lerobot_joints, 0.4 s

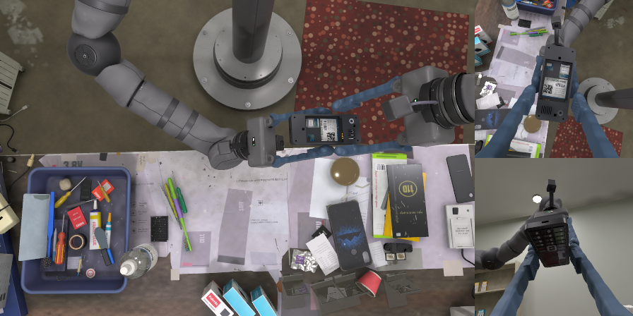R joints 41 45 -68 82 11 83 9, 567 -157 307, 27 66 70, 93 -38 0, 50. L joints 82 -2 -53 56 131 -123 -12, 579 -128 339, -19 -47 -86, -92 38 0, 61. Camera 610 -348 901, -10 6 -99, 41 91 1
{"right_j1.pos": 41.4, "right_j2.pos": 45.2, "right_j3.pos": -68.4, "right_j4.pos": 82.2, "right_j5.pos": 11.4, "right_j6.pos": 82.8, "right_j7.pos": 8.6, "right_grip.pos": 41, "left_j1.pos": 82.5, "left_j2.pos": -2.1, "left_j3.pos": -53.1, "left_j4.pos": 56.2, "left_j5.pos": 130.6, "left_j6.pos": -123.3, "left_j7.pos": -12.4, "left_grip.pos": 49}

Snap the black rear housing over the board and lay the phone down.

{"right_j1.pos": 41.4, "right_j2.pos": 45.2, "right_j3.pos": -68.4, "right_j4.pos": 82.2, "right_j5.pos": 11.4, "right_j6.pos": 82.9, "right_j7.pos": 8.6, "right_grip.pos": 23, "left_j1.pos": 84.7, "left_j2.pos": -3.0, "left_j3.pos": -54.2, "left_j4.pos": 55.2, "left_j5.pos": 131.6, "left_j6.pos": -124.9, "left_j7.pos": -10.8, "left_grip.pos": 49}
